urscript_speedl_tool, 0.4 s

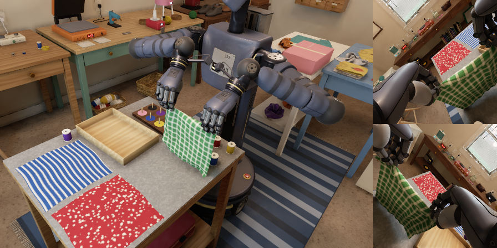R -17 520 815, -5 99 -13, -37 -14 -92, 0, tips 17 47 120, 22 59 125, 4 55 123, -12 54 122, -27 56 109. L 112 519 698, -11 99 -10, 74 15 66, 0, tips 17 -45 121, 21 -59 125, 4 -57 124, -12 -53 122, -28 -55 109. Base. Camera 1525, 4 59 81, 100 -7 0

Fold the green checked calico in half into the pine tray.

speedl(in_tool([0.000, 0.000, 0.000, 0.00, 0.00, 0.00]), a=5) # right
rq_move(255) # right
set_thumb([0.000, 0.000, 0.000]) # right
set_index([0.000, 0.000, 0.000]) # right
set_middle([0.000, 0.000, 0.000]) # right
set_ring([0.000, 0.000, 0.000]) # right
set_little([0.000, 0.000, 0.000]) # right
speedl(in_tool([0.000, 0.000, 0.000, 0.00, 0.00, 0.00]), a=5) # left
rq_move(255) # left
set_thumb([0.000, 0.000, 0.000]) # left
set_index([0.000, 0.000, 0.000]) # left
set_middle([0.000, 0.000, 0.000]) # left
set_ring([0.000, 0.000, 0.000]) # left
set_little([0.000, 0.000, 0.000]) # left
set_base([0.000, 0.000, 0.000])
